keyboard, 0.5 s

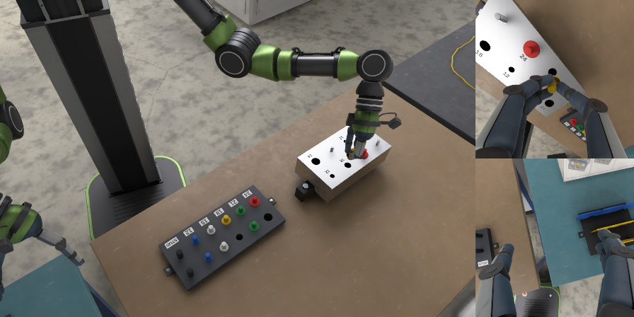R -396 692 254, 19 85 -50, -89 -6 -46, 126, tips 0 -75 146, 12 74 147, -12 74 147. L 304 736 602, 0 100 0, -15 0 -99, 2, tips 0 10 145, 12 -9 147, -12 -9 146. Base. Camera 896, 0 79 62, 100 0 0

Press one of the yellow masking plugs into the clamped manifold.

L> f6 x2
